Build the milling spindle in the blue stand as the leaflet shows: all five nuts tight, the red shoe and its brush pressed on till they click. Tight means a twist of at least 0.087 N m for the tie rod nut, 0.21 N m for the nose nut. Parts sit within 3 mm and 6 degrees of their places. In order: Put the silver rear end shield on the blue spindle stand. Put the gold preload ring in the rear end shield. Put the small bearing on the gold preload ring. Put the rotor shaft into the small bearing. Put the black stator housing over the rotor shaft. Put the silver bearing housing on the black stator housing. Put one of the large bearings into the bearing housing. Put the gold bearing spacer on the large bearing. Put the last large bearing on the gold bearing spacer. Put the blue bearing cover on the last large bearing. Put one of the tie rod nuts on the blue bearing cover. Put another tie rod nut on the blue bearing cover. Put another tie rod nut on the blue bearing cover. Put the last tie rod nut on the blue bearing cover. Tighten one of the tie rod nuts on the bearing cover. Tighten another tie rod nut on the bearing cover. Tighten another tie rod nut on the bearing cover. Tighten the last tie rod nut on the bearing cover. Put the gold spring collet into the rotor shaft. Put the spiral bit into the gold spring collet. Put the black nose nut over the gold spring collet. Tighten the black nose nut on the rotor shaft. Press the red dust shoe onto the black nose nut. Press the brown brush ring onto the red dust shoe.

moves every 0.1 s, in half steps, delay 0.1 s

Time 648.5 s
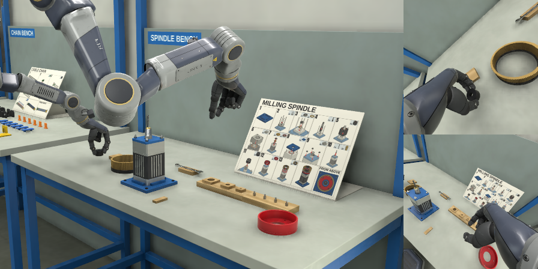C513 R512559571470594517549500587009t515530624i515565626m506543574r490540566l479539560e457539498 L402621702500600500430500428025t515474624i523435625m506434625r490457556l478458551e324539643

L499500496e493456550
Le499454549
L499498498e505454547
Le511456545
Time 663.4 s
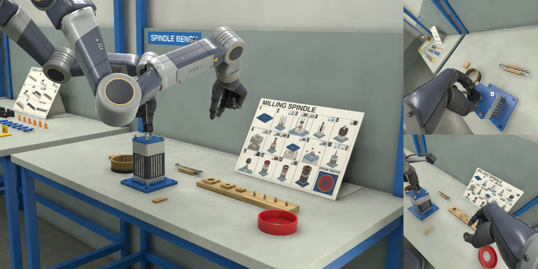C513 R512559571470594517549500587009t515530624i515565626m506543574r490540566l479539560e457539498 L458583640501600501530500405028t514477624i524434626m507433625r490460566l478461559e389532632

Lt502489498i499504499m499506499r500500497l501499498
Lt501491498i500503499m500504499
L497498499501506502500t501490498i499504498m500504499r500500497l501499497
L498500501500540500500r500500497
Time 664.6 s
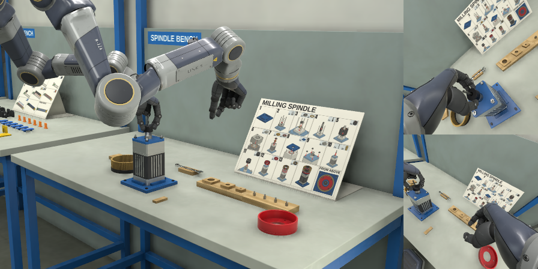C513 R512559571470594517549500587009t515530624i515565626m506543574r490540566l479539560e457539497 L457583640499600500414499449025t515474624i524434625m506435625r490459557l478459552e358534651

L495500498497592499500
L495500498498586501500
L495500498500578500500r499499499
L495500498500574500500
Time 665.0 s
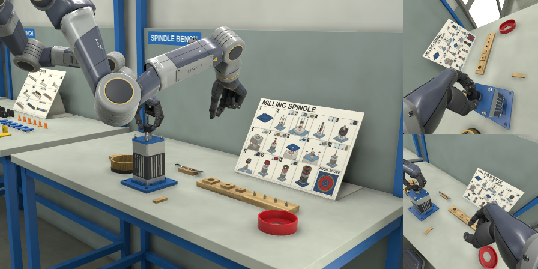C513 R512559571470594517549500587009t515530624i515565626m506543574r490540566l479539560e457539497 L457583640500600501401500514024t514474624i524435625m506435625r490458557l478458551e356522661

L496500500498576501500
L496500500498578501500
L495498498500582500500
L495500498500592500500
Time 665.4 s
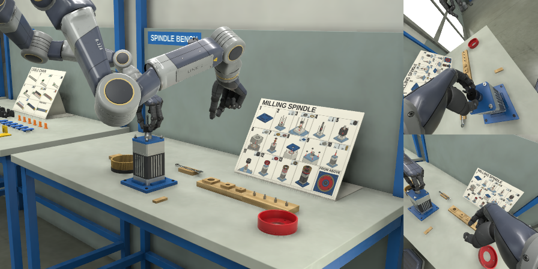C513 R512559571470594517549500587009t515530624i515565626m506543574r490540566l479539560e457539497 L457583640500600500419500559024t514474624i524435625m506435625r489457556l478458551e361520662

L495498498498578501500t500495499i499503499m500504499
L495498498500544500500t501500500i500499500m500501500
L495498498t500501500i500498500m500498500
L495498498500500500500t500502500i500497500m500497500
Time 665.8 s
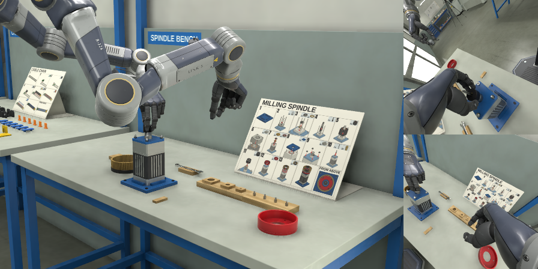C513 R512559571470594517549500587009t515530624i515565626m506543574r490540566l479539560e457539497 L457583640500600500459500591026t515475624i524434625m506435625r489457556l478458551e374517658

L496498500500482500500t500503500i500496500m500496500e486500507
L498500501500458500500m500497500
L498500501500438500500
L498500501502424499500i500498500m500497500r500500503l501502502e439512514
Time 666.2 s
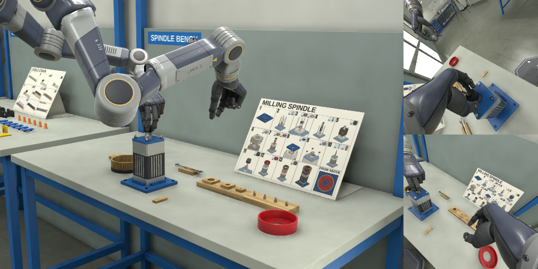C513 R512559571470594517549500587009t515530624i515565626m506543574r490540566l479539560e457539497 L457583639499600500442499581034t515479624i524430625m506430625r489457556l478458551e367519661

L498498501502418499500i500498500r500501504l501503503
L497498497499420498500r500502507l500501504e450528493
L497498497499420498500r500501504l500501503e458556469
L499498498499420498500r500500504
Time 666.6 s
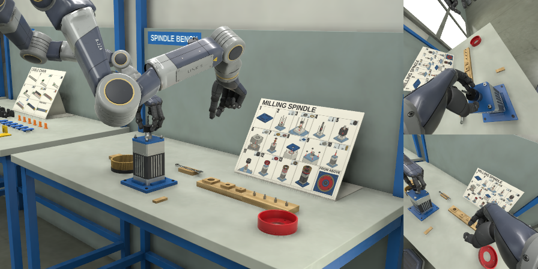C513 R512559571470594517549500587009t515530624i515565626m506543574r490540566l479539560e457539497 L457583639499600500406499535036t515479624i524428625m506428625r490459561l478461555e356525659

L500498500500418500500r500500502l501500502
L501498502500414500500r500500502l501500502
L499498503500406500500r500500502
L499500503501400502500l500500502
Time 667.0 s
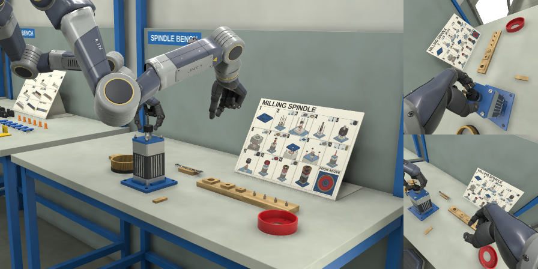C513 R512559571470594517549500587009t515530624i515565626m506543574r490540566l479539560e457539497 L457582639500600499404500473036t515479624i524428625m506428625r490459564l479461557e356536649

L497502503503394501500r500501501e565524450
L494502502503392501500t500498500i500502500m500503500r500501501l500500502
L496502501501392502500t500495500i500504500m500505500
L496502501501394502500i500504500e596482460
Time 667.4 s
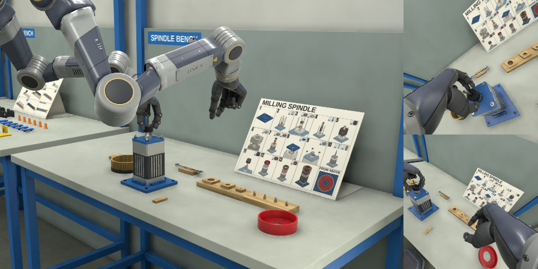C513 R512559571470594517549500587009t515530624i515565626m506543574r490540566l479539560e457539497 L458582640501600500451500413034t515478624i524429625m506429625r490460566l478461559e371540639

L494500500501394502500t500496500i500504500m500505500
L494498500501396502500t500501500i500504500m500505500
L493498498499428503500i500504500m500505500
Lt501501500i500504500m501500500
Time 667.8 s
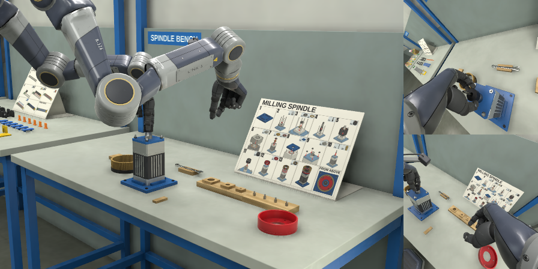C513 R512559571470594517549500587009t515530624i515565626m506543574r490540566l479539560e457539497 L458583641501600500518500402028t514476625i524433625m506434626r490460566l478461560e385535632

L493500498501494502500i500505500
Lt501498500i499500500m500502499
Lt501493499i499501500m500505499r500500499l501500499
Lt501489498i499503499m499507498r500500497l501500497
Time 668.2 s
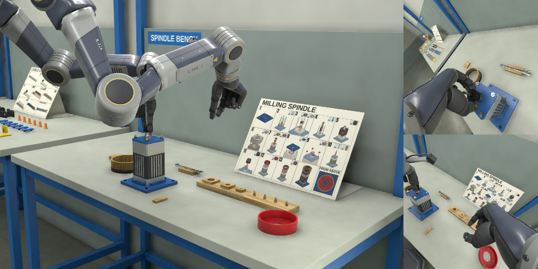C513 R512559571470594517549500587009t515530624i515565626m506543574r490540566l479539560e457539497 L457583640500600501531501405028t515478625i524437626m507434626r490460566l478461560e388534630

Li499505498m500505498
L497500499t500490498i499506498m500506498r500500497
L497500499r500500497l501499497
hold
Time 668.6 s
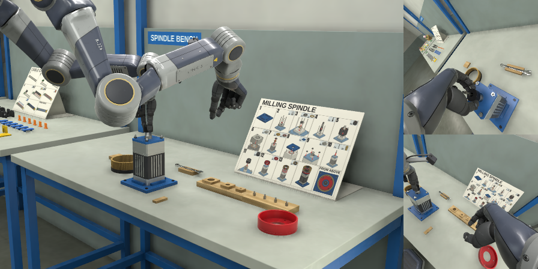C513 R512559571470594517549500587009t515530624i515565626m506543574r490540566l479539560e457539497 L457583640500600501531501405025t515476624i524436625m506436625r490460562l479461556e389534629

Lr500500497
Lr500499497l500500498
hold
L497500499500516500500r500499497l500500498
L497500499498554501500t500489498l500499498e458514531
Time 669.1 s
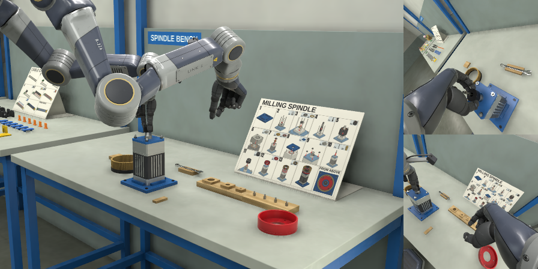C513 R512559571470594517549500587009t515530624i515565626m506543574r490540566l479539560e457539497 L457583640500600501529501404025t515476624i524436625m506436625r490459559l479460553e388535630

L497500499498586501500t500488497i499507498m499507497r500499498
L497500499499600498500t500487497m499508497
L497500497499600498500r500499499l500499499e412520539
L497500497500600500500m500507498r500499499
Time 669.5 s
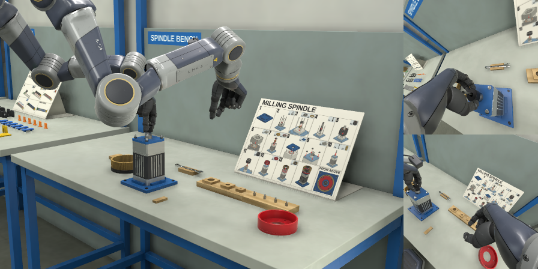C513 R512559571470594517549500587009t515530624i515565626m506543574r490540566l479539560e457539497 L457583640500600500476500403024t515476624i524436625m506436625r490459557l478459551e375539637

L499500496500600500500t499487497r499498499e422500538
L496500495500600500500
L496500495499600498500e446474550
L495500498497596499500
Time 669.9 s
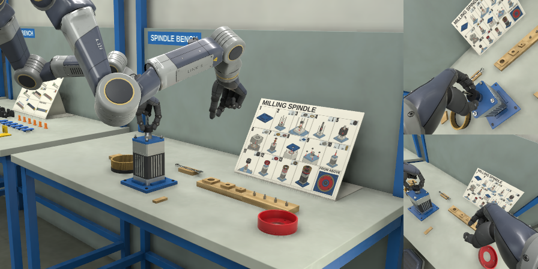C513 R512559571470594517549500587009t515530624i515565626m506543574r490540566l479539560e457539497 L458583640499600501416500446024t514475624i524436625m506436626r490457556l478458551e359539645

L495500498498592501500
L495500498498586501500
L493500498498580501500
L493500498498580501500
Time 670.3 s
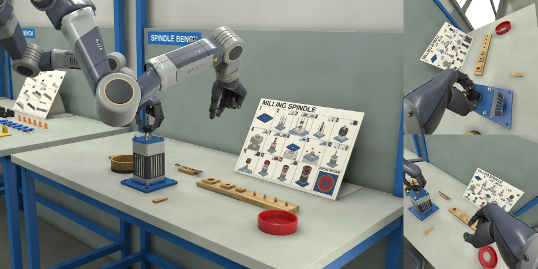C513 R512559571470594517549500587009t515530624i515565626m506543574r490540566l479539560e457539497 L458583639500600501401499512024t513475624i524436625m506436626r489457556l478458551e355529657

L494500500500582500500
L494500500500586500500
L494500500498592501500
L495500498498586501500t501492498i499504499m500506498
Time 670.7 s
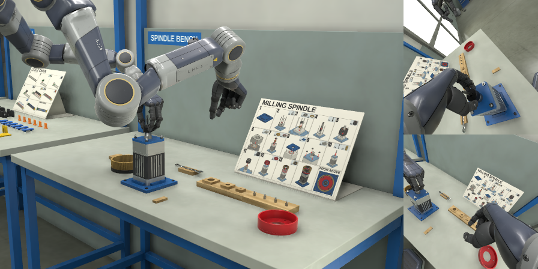C513 R512559571470594517549500587009t515530624i515565626m506543574r490540566l479539560e457539497 L457583639500600501432499573024t513475624i524436625m506436626r489457556l478458551e367522659

L495498498498556501500t500498500i500501500m500501500e560474490
L496498500500522500500t500501500i500499500m500499500
L496498500500502500500t500502500i500497500m500497500
L496498500500488500500t500503500i500496500m500496500
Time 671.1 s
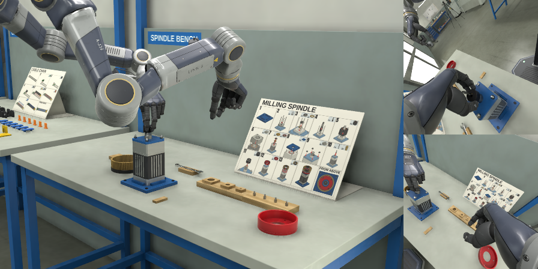C513 R512559571470594517549500587009t515530624i515565626m506543574r490540566l479539560e457539497 L457583639500600500460500592027t513477624i524436625m506435626r489457556l478458551e374519658

L496500501500466500500t500504500i500493500m500493500r500501501l500500501
L496500501503442501500t501503500r500502504l500501504
L498500501503424501500t501499500r500501503l501503504e436518511
L497498499500414500500t502498500m501499499r500502506l501501504e437524502
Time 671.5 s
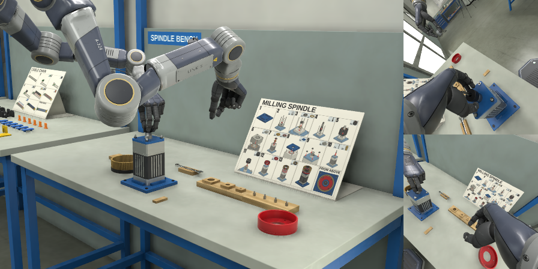C513 R512559571470594517549500587009t515530624i515565626m506543574r490540566l479539560e457539497 L457583639499600501434499575038t513481624i524429625m506428626r490458558l478459553e364522660

L497498497499412498500r500501504e442550477
L499498498499414498500r500500504l500500502e457562460
L500498500499414498500r500499503l500500502
L500498500500412500500r500500502
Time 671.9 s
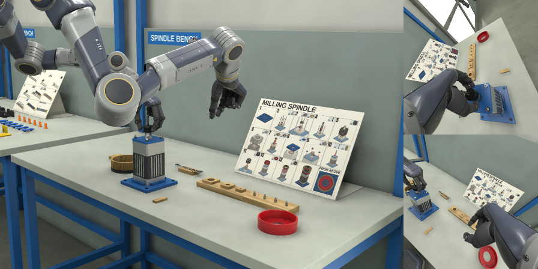C513 R512559571470594517549500587009t515530624i515565626m506543574r490540566l479539560e457539497 L457583639499600500402500519036t515479624i524428625m507428625r490459563l478460556e354533653

L501498502500410500500r500500502l500500502
L501500502502404499500
L498500501503398501500r500501501
L496500501501394502500l501500501e566512458
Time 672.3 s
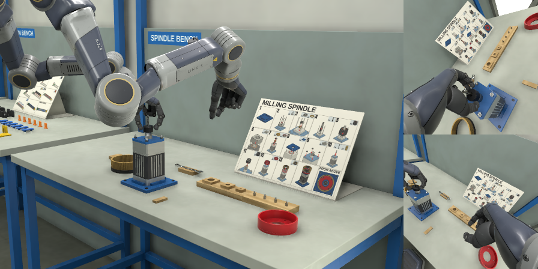C513 R512559571470594517549500587009t515530624i515565626m506543574r490540566l479539560e457539497 L458583639501600499412500452036t515479624i524428625m507428625r490459565l478460558e359542641

L495502504501392502500t500496500i500504500m500504500l501501501
L495502504501392502500t500495500
L496502500501394502500i500504500m500504500e598474465
L496500500501394502500t500501500i500504500m500504500
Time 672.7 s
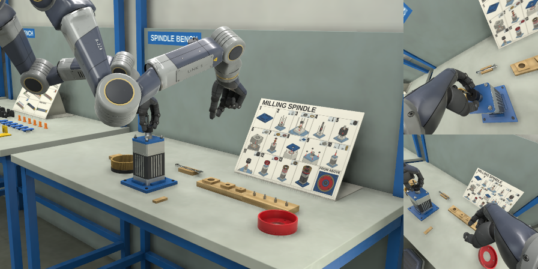C513 R512559571470594517549500587009t515530624i515565626m506543574r490540566l479539560e457539497 L458583640501600499474500404030t515476624i524432625m507431625r490460566l479461559e376540634

L494498500501400502500i500504500m500504500
L493498498501438504500i500504500m500504500
L494498496499478503500i500505500m500505500
Li500505500m499500500
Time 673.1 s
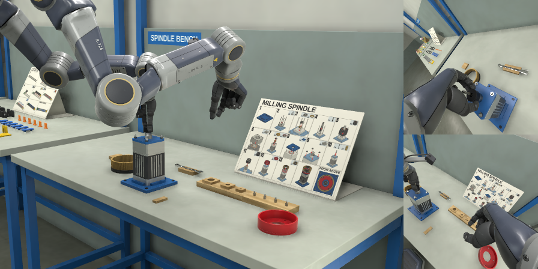C513 R512559571470594517549500587009t515530624i515565626m506543574r490540566l479539560e457539498 L458583640500600501529501404028t515478624i524435625m507434625r490460566l479461559e388535628

L495500498500500500500t501495499i500501499m500502499
Lt501490498i499503498m500504498r500499498l500499498
Lt501485497i499505498m500506498r500500497l501500497
L497498499500504500500t500491499i499504499m500504499l501499497
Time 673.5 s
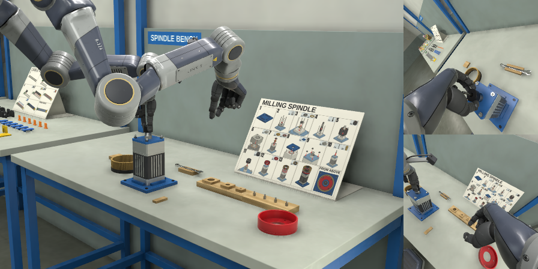C513 R512559571470594517549500587009t515530624i515565626m506543574r490540566l479539560e457539497 L457583640500600500531500405026t515476624i524436625m507435625r490460565l479461559e388535628

L498498501500538500500i499505499r500500497l501499498
L498500501500578500500m500505498r500500497l501500498e439524536
L496500500498596501500t500492498l500500498
L495500498500600500500t500491498i499506499m499506498r500500497l500500498
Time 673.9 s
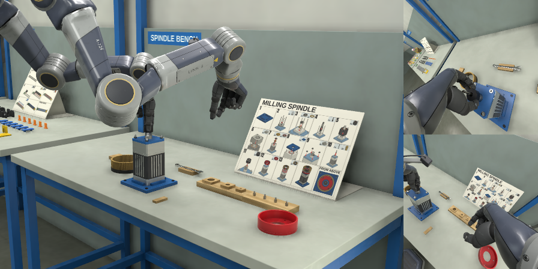C513 R512559571470594517549500587009t515530624i515565626m506543574r490540566l479539560e457539497 L458583640500600500493500400025t515475625i524436625m507434625r490460561l479460555e377540634

L497500497500600500500t500489497i499507498l500500498e416518532
L497500497500600500500t499488497m500506498r500499497l500499498
L497500497500600500500l500499498e429500533
L497500497499600498500r500499498
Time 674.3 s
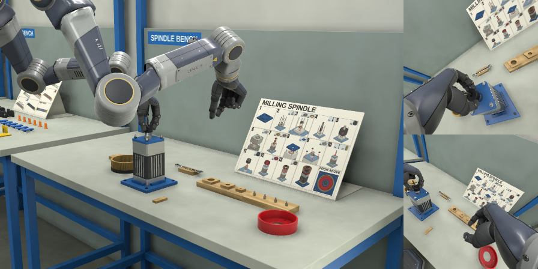C513 R512559571470594517549500587009t515530624i515565626m506543574r490540566l479539560e457539497 L458583640499600500426500432025t515475624i524436625m506435625r490460558l479460553e360542640

L495500498497598499500r500499498l500499499e459470551
L495498498498596501500
L495500498498592501500
L495500498498588501500r500498499l500500499
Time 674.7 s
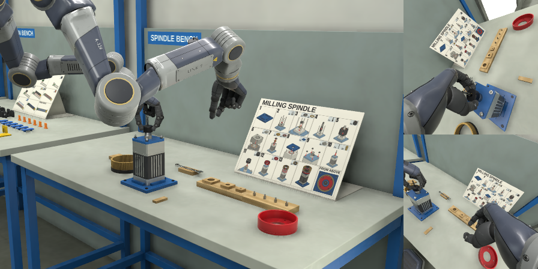C513 R512559571470594517549500587009t515530624i515565626m506543574r490540566l479539560e457539497 L457583639499600501400499499025t514475624i524436625m507434625r490459556l478458551e354534652

L494500500498586501500
L494500500498586501500
L496500500498590501500
L496500500498594501500
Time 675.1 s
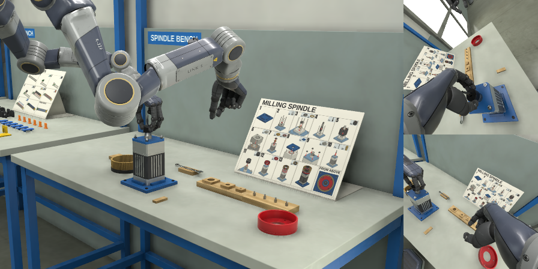C513 R512559571470594517549500587009t515530624i515565626m506543574r490540566l479539560e457539497 L457583639500600501415499553025t514475624i524436625m507434625r490457556l478458551e359527657

L496498500498588501500t501493499i499504499m500505499
L496498500498556501500t500498500i500501500m500501500
L497498499500522500500t500501500i500499500m500499500
L496498500500502500500t500502500i500497500m500497500
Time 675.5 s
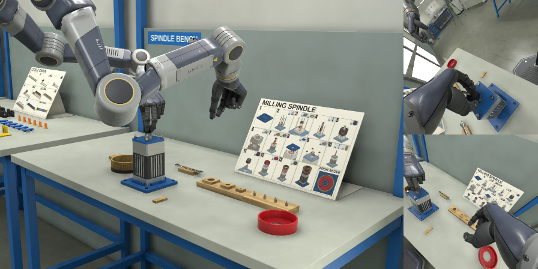C513 R512559571470594517549500587009t515530624i515565626m506543574r490540566l479539560e457539497 L457583639500600500459500591026t514476624i524436625m507434626r490457555l478458551e374521656

L496498500500486500500t500503500i500496500m500496500
L496498500500464500500t500503500i500496500m500496500e466510511
L498500501502442499500i500495500m500496500r500501501l500500501
L498500501502420499500t501500500i500496500r500502504l500501503
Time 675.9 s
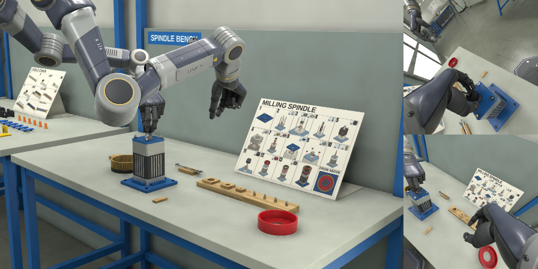C513 R512559571470594517549500587009t515530624i515565626m506543574r490540566l479539560e457539497 L457583639500600500449500586033t514479624i524432625m507430626r490457555l478458551e371522657

L497498499500408500500i500497500l501503504e430546484
L497498499499406498500r500502507l501501504
L499498498499410498500
L499498498499410498500r500500504l500500502
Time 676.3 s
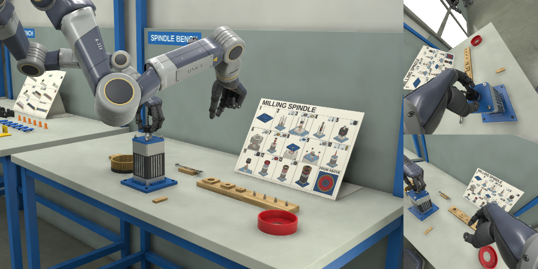C513 R512559571470594517549500587009t515530624i515565626m506543574r490540566l479539560e457539497 L457583639499600500405499530036t515479624i524428625m507428626r490460562l478460555e355533653

L500498500500408500500r500500502l500500502
L501498502500406500500r500500502
L499500503503400501500l500500502
L496500501503394501500
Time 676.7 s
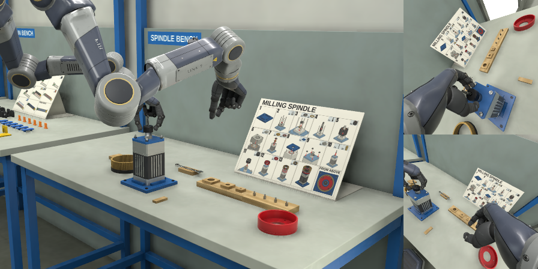C513 R512559571470594517549500587009t515530624i515565626m506543574r490540566l479539560e457539497 L458583640500600499407500462036t515479624i524428625m507428626r490460565l478460557e357542641

L496500501503392501500l500500502e572504464
L496502501501394502500t500495500i500505500m500506500r500500501l501501502
L497500503501394502500
L496500501501394502500t500495500i500505500m500506500
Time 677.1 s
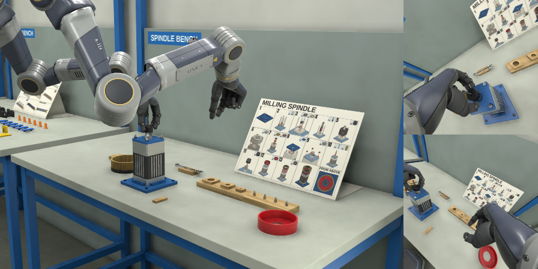C513 R512559571470594517549500587009t515530624i515565626m506543574r490540566l479539560e457539497 L458583640501600499462500407031t515477624i524430625m507431626r490460566l479461560e373542634

L496500500501394502500t501500500i500505500m500506500e600460465
L495498498501412502500t501500500i500505500m500501500
L495498498501454502500i500505500
Lt501493499i499500500m500503499r500500499l500500499
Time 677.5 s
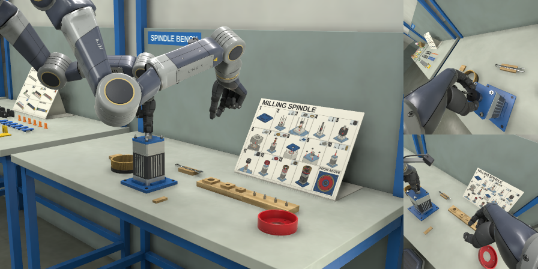C513 R512559571470594517549500587009t515530624i515565626m506543574r490540566l479539560e457539498 L458583640501600500529500404028t515477625i524436626m507434626r491460566l479461560e388535628

L493498498t501488498i499503499m499507498r500500497l500500498
Ll501500497
Li499506498m499507497r500500497
Lt500488497m500508497r500500497l501500497
